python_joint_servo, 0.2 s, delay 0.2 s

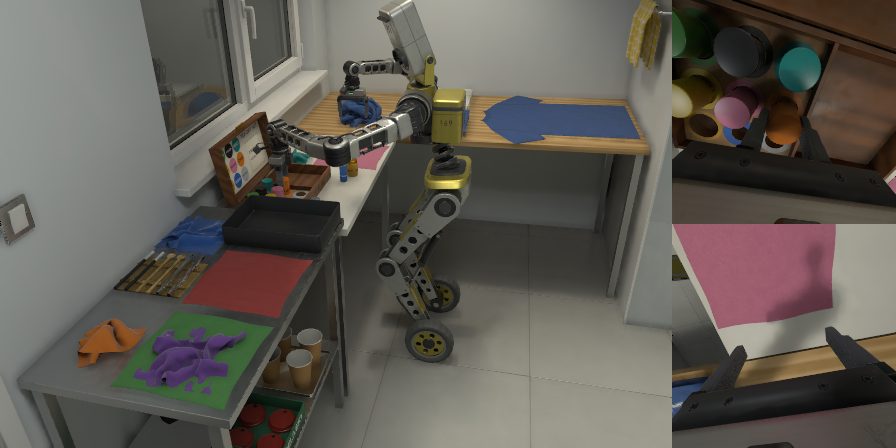R joints 96 72 -88 114 95 -95 -48, 386 -320 142, 0 0 -100, 100 0 0, 110. L joints 76 49 -73 82 80 -95 31, 510 302 77, 0 0 -100, 0 -100 0, 41. Torso joints 355. Base. Camera -242 2148 959, 25 -84 -48, -96 -26 -5
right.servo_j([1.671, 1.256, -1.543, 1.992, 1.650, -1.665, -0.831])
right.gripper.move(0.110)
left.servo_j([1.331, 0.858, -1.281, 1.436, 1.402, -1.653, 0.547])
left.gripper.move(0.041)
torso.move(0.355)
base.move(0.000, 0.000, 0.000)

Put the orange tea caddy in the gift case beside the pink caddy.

left.servo_j([1.313, 0.856, -1.284, 1.432, 1.392, -1.634, 0.545])
left.gripper.move(0.032)
